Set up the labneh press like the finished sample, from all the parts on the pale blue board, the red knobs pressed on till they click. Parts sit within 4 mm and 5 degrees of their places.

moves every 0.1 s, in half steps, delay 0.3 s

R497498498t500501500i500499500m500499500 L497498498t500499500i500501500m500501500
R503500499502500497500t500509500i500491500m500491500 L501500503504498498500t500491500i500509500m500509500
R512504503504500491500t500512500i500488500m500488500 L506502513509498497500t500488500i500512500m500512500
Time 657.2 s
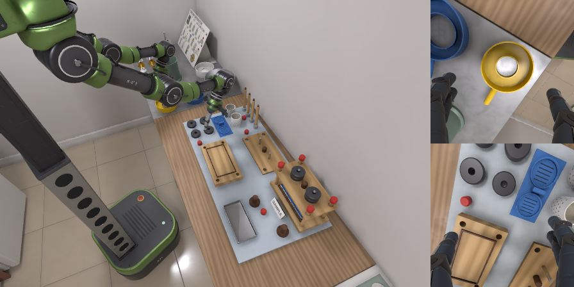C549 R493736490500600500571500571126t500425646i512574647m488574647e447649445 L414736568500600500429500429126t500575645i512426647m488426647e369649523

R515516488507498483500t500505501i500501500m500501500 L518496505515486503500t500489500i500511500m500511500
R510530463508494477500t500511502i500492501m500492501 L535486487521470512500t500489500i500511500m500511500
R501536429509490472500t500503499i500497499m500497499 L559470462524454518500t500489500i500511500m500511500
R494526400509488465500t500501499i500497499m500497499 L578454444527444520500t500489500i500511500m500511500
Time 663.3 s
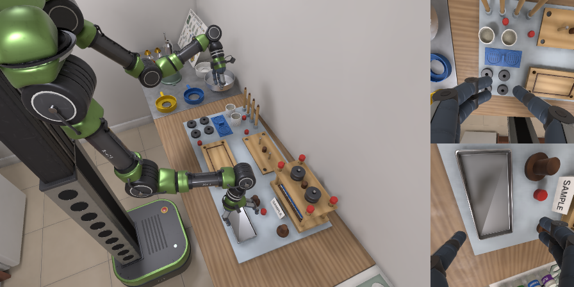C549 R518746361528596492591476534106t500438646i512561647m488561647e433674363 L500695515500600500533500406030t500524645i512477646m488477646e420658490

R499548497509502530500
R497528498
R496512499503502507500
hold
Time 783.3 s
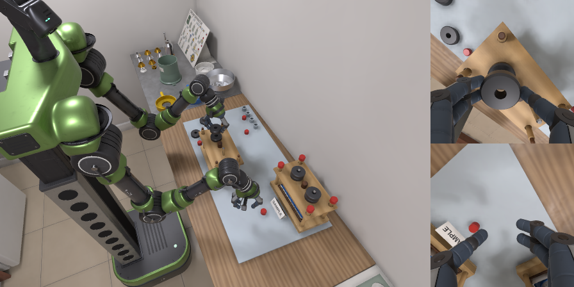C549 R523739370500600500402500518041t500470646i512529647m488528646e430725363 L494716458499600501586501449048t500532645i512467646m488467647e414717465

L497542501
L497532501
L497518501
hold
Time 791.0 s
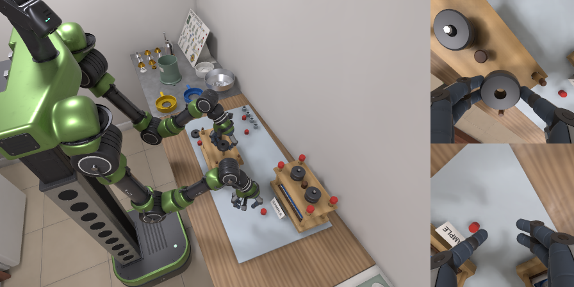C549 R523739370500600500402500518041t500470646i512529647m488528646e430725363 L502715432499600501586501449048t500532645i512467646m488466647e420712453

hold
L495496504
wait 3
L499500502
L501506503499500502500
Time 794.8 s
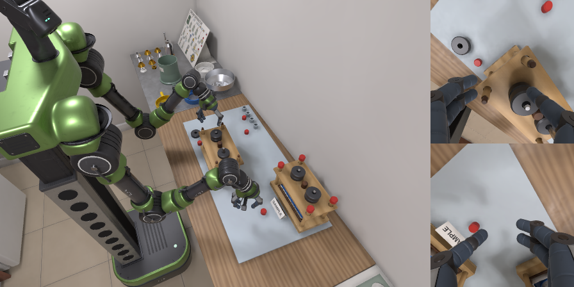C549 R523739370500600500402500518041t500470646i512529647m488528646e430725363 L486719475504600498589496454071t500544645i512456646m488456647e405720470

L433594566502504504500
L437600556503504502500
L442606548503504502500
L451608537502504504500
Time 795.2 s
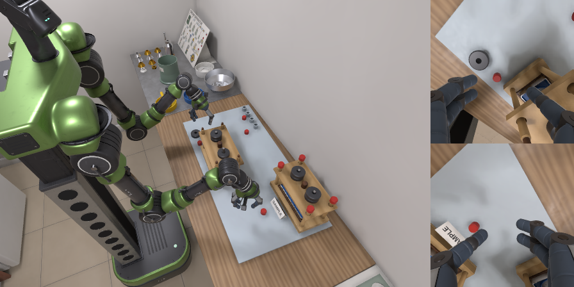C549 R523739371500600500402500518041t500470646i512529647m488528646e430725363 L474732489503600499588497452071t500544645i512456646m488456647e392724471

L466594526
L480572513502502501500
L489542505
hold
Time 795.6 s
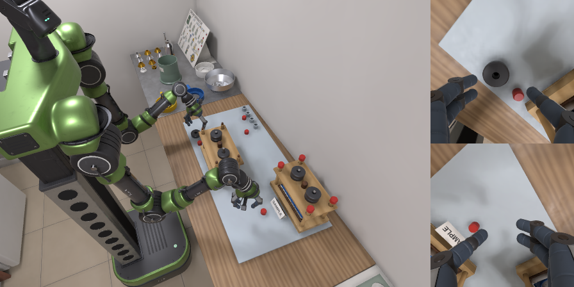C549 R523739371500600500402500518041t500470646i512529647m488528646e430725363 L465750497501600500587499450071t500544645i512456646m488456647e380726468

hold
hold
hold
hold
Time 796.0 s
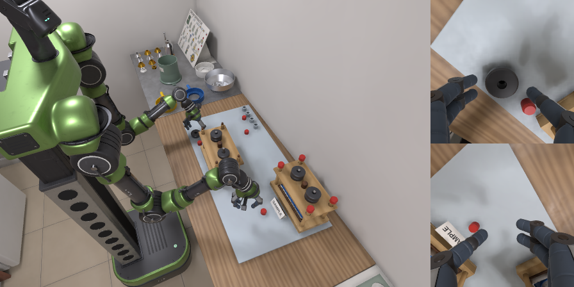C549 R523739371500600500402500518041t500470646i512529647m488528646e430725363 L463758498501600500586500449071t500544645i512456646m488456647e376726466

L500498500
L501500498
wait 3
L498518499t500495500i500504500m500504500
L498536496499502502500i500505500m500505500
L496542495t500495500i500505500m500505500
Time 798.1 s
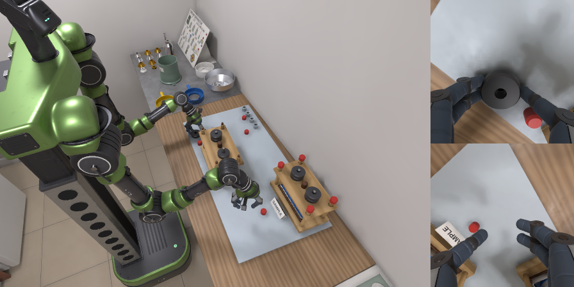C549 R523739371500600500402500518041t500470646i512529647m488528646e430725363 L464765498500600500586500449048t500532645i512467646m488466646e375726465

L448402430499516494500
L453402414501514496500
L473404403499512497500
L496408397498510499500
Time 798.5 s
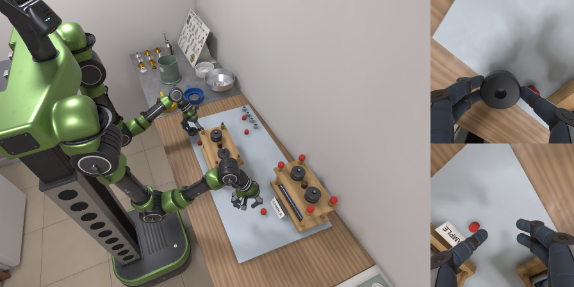C549 R523739371500600500402500518041t500470646i512529647m488528646e430725363 L459754493502600500583499444048t500532645i512467646m488466647e373726464

L522410397498508499500
L543414399
L559420403499504502500
L570424405
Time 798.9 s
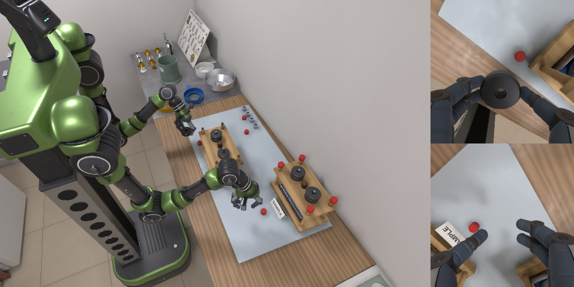C549 R523739371500600500402500518041t500470646i512529647m488528646e430725363 L455738477503600500579497438048t500532645i512467646m488466647e369726462

L579428409
L587432411500498500500
L594438416
L600444417499496502500
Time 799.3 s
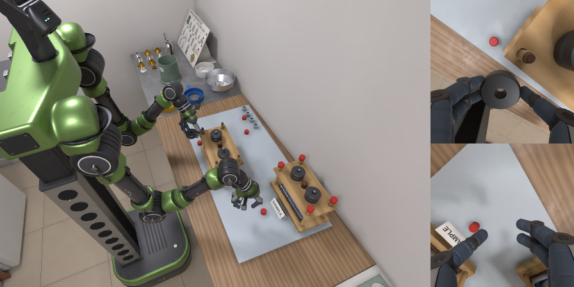C549 R523739371500600500402500518041t500470646i512529647m488528646e430725363 L465725460503600500577498436048t500532645i512467646m488466647e382726465

L603450420499496502500
L604458422501494503500
L601476427501494503500
L591494435502492501500
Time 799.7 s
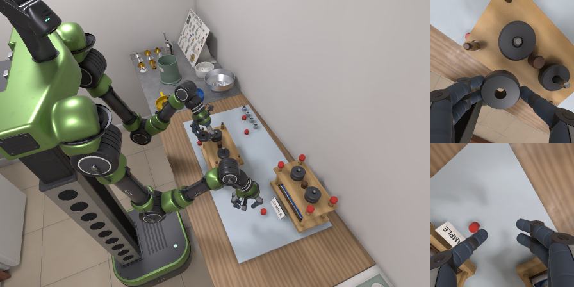C549 R523739370500600500402500518041t500470646i512529647m488528646e430725363 L482715446501600500578499438048t500532645i512467646m488466647e403721462

L565512456
L535522475500496500500
L513518492
hold
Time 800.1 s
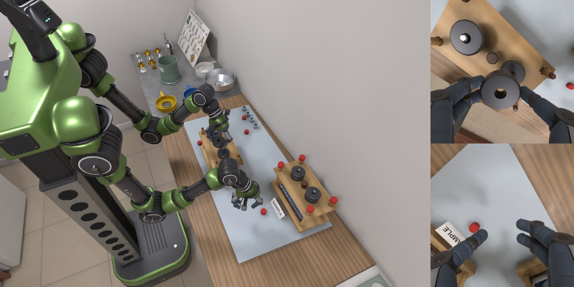C549 R523739370500600500402500518041t500470646i512529647m488528646e430725363 L499712434499600501580501441048t500532645i512467646m488466647e419713455

hold
hold
hold
hold
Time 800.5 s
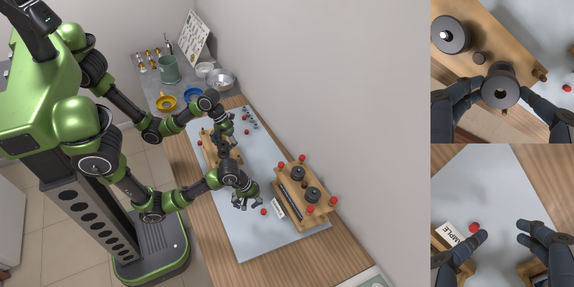C549 R523739370500600500402500518041t500470646i512529647m488528646e430725363 L502715432499600501581502442048t500532645i512467646m488466647e421712454

hold
L496496502
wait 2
L498502503
L499506504497498501500
L499512504
L498518503
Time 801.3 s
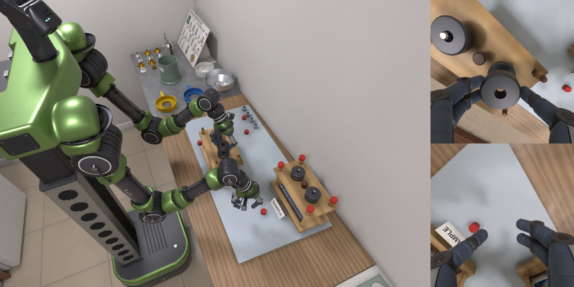C549 R523739370500600500402500518041t500470646i512529647m488528646e430725363 L502715432499600501581501442048t500532645i512467646m488466647e421712454

L496530502
L497540501
L497538501
L497528501
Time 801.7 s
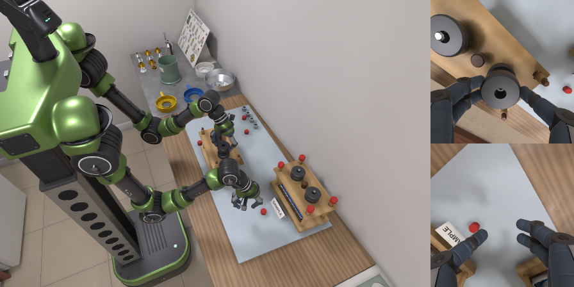C549 R523739370500600500402500518041t500470646i512529647m488528646e430725363 L502717432499600500582501442048t500532645i512467646m488466647e420713455

L497516501
hold
hold
hold
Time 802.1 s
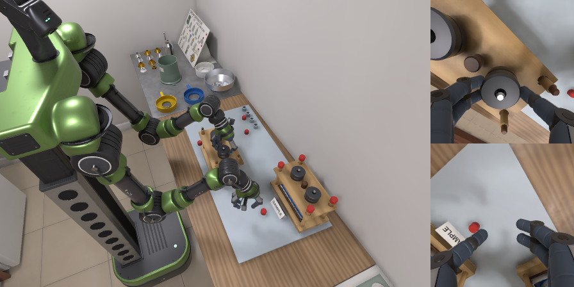C549 R523739370500600500402500518041t500470646i512529647m488528646e430725363 L502725432498600500582501442048t500532645i512467646m488466647e417715455

R514506504 Lt500488497i500510498m500511498
R535516509 Lt500499500i500500501m500500501
R562532515 L497498501t500501500i500499500m500499500
R581548520 L497496501t500502500i500497500m500497500
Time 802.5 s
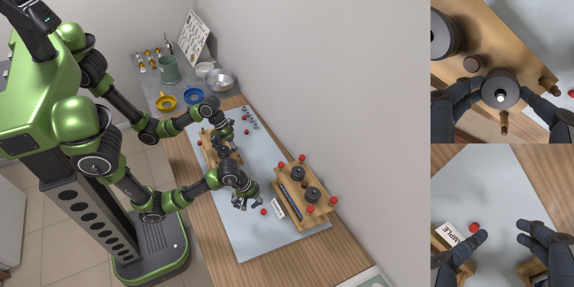C549 R523739370500600500402500518041t500470646i512529647m488528646e430725363 L502725432499600500582501442048t500532645i512467646m488466646e417715455

R591562522 L496478502t500503500i500497500m500497500
R588570519 L498458506i500498500m500498500
R565566514 L505444518t500502500m500499500
R539554509 L516444534500498500500
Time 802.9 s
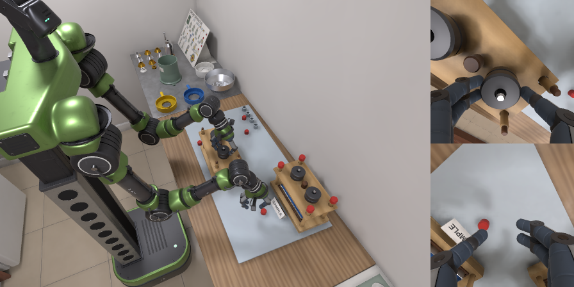C549 R534745373500600500402500518041t500470646i512529647m488528646e436723364 L502725432498600500582501442053t500534645i512465647m488464647e417715455

R516534505 L529460565500496500500t500502501
R505514503 L544482594501496498500
L553506609501496498500
L557524614501496498500
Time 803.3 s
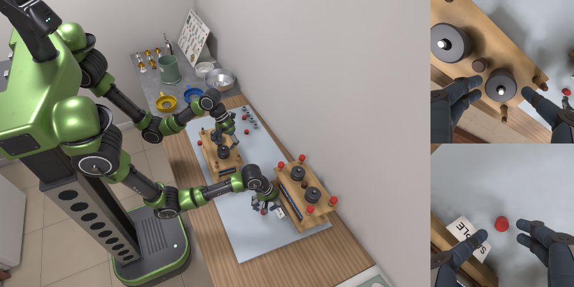C549 R545756375499600500402499518041t500470646i512529647m488528646e444721366 L504716436499600500582501443056t500537645i512464647m488463647e421712456

L557538614
L554546610501496498500
L554552607499496497500
L551558605499496497500
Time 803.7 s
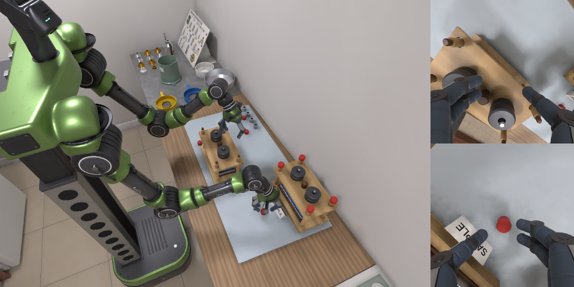C549 R545758375500600500402500518041t500470646i512529647m488528646e444721366 L513718454499600500583501445058t500538646i512464647m488463647e426709462

L552562603501496498500
L550568602501496498500
L548574598
L545578595
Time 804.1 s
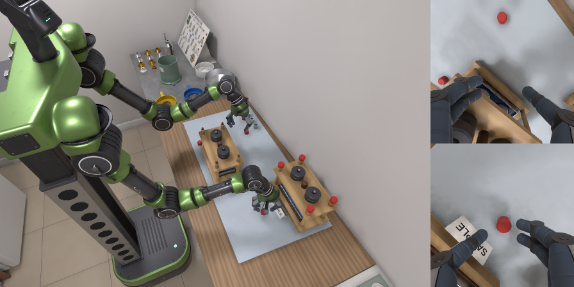C549 R545758375500600500402500518041t500470646i512529647m488528646e444721366 L523727472499600500584500446058t500538646i512464647m488463647e429706470

L543582588501498498500
L539584579501496498500
L528574559
L517560540
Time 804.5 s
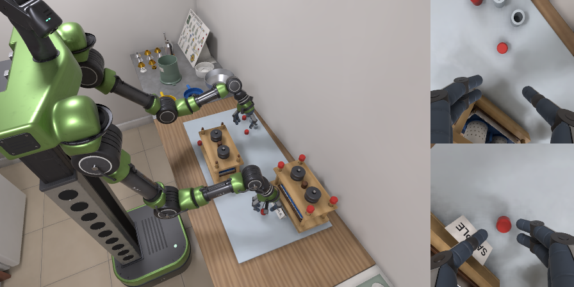C549 R545758375500600500402500518041t500470646i512529647m488528646e444721366 L531738487499600500585501448058t500538646i512464647m488463647e434702477

L507536519
hold
L497504501
hold
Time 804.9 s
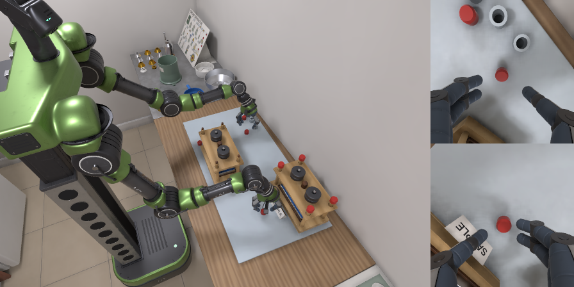C549 R545758375500600500402500518041t500470646i512529647m488528646e444721366 L537751498499600500586501449058t500538646i512464647m488463647e438696483

hold
hold
hold
hold
L498498499
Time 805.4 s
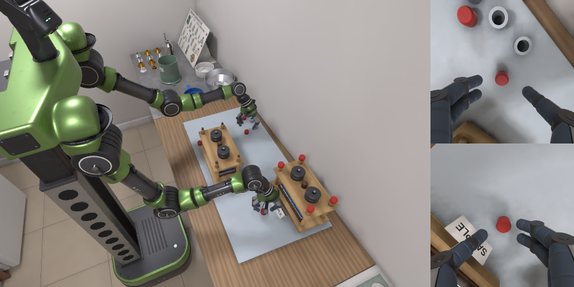C549 R545758375500600500402500518041t500470646i512529647m488528646e444721366 L537754499500600500586500449058t500538646i512464647m488463647e439696483

hold
hold
L498498499
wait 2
R497520501t500505500i500494500m500495500 Lt500495500i500505500m500505500
R497538501
R497544501t500506500i500494500 Lt500495500i500505500m500505500
R497534501t500506500i500494500m500495500 Lt500495500i500505500m500505500
R497520501t500506500i500494500m500495500 Lt500497499i500502499m500502499
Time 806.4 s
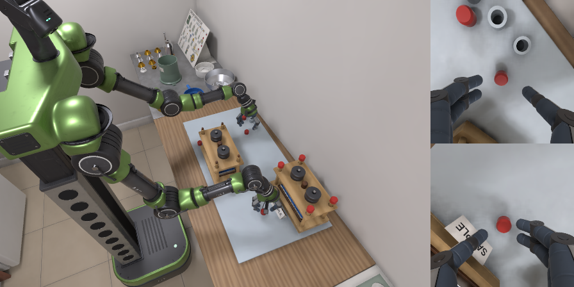C549 R545758375500600500402500518040t500471646i512528647m488528646e444721366 L537754499500600500586500449057t500537646i512464647m488463647e439696483

R497508501t500506500i500494500m500495500 Lt500493498i500505499m500505499
Rt500506500i500494500m500495500 Lt500498500i500501500m500502500
Rt500501499i500497499m500495500 Lt500495500i500503500m500504500
Rt500502499m500499500 Lt500502501i500500501m500500501
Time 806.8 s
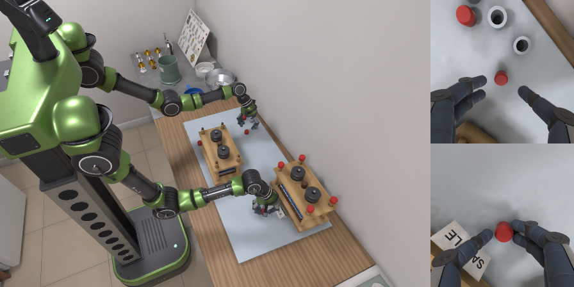C549 R545765375500600500402500518025t500478646i512520647m488521646e443722365 L537754499500600500586500449045t500531646i512470647m488469647e439696483

R498496499t500506498i500495498m500498499
R496478502t500510497i500493498m500496498 Lm500499500
R492452512500496500500t500512496i500491497m500493497
R482422531500492500500t500510496
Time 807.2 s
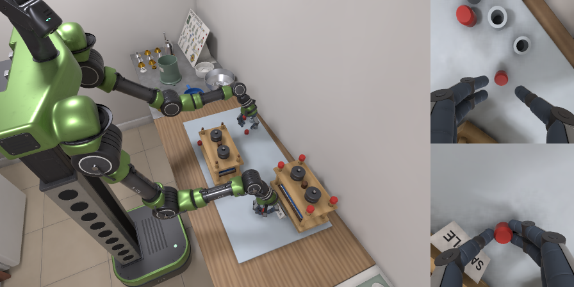C549 R545765375500600500402500518020t500480646i512517647m488518647e443722365 L537754499500600500586500449038t500527645i512472646m488472646e439696483

R470400552500488500500
R459390569499486502500t500509497
R454388577501484503500
R453390582501484503500
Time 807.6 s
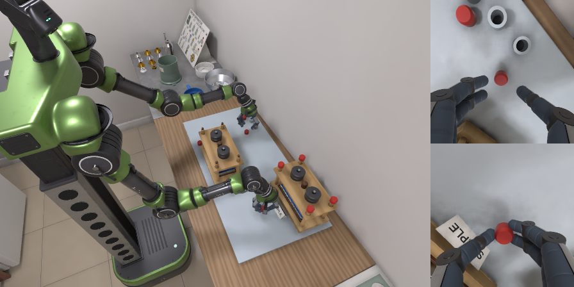C549 R544759377500600500401500516018t500483645i512517647m488518646e443721366 L537754499500600500586500449041t500530646i512472647m488471647e439696483

R452390583501484503500
R451392585501484503500
R449394588501482503500
R446400593501480503500
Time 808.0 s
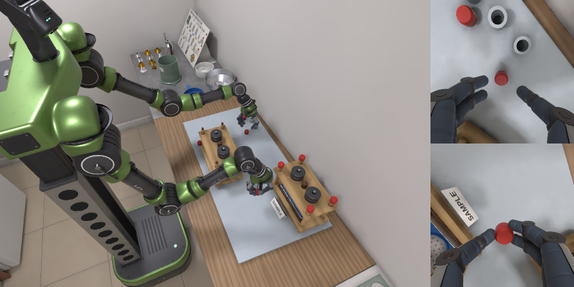C549 R538743388500600500400500508018t500483645i512517647m488518646e444721369 L537754499500600500586500449041t500530646i512472647m488471647e439696483

R445412598501480503500
R446440601501480503500
R449468596501482503500
R460498572501486503500
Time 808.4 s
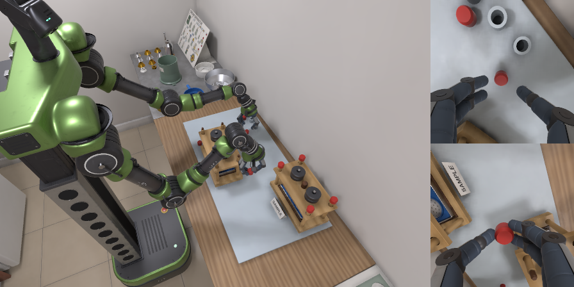C549 R529722405499600500400499497018t500483645i512517647m488518646e448718376 L537754499500600500586500449041t500530646i512472647m488471647e439696483

R475514546501490503500
R487516520
hold
hold
